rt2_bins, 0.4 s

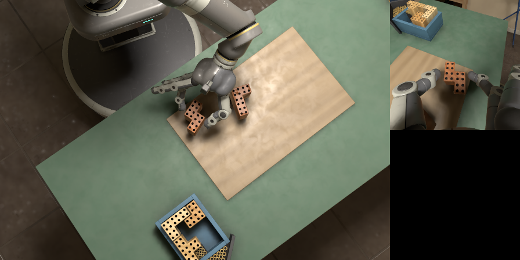R 455 134 98, 44 -58 -69, -80 -60 0, 62, tips 0 -45 175, 30 123 158, 0 40 177, -30 119 162. Base. Camera 675 68 1355, -14 4 -99, 33 94 -1

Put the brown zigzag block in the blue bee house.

0 128 128 115 128 128 128 169 128 131 128 128 128 127 128 125 128 128 128 128 128 128 128
